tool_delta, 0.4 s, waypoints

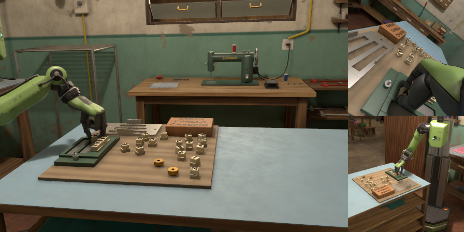R -273 358 1057, 2 100 -1, 99 -2 -16, 13, tips 15 26 125, 15 65 125, 6 44 70, -10 41 63. Base. Camera 407, -1 27 96, 100 3 0

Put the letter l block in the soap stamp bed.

R500501484499499500501t500500500i499501500m500500502r500500501 B500500500
